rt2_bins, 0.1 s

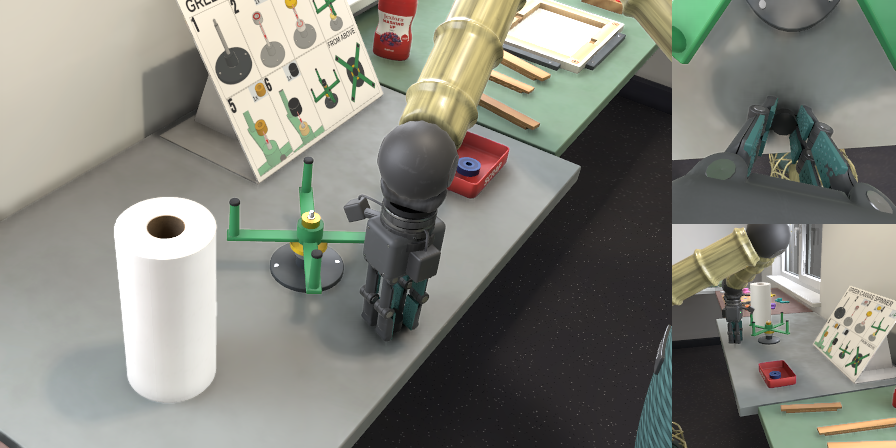R 512 22 20, 0 0 -100, -51 -86 0, 28. Camera 299 802 779, 28 -74 -62, -90 -42 9

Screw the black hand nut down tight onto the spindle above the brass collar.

0 128 128 128 128 128 128 206
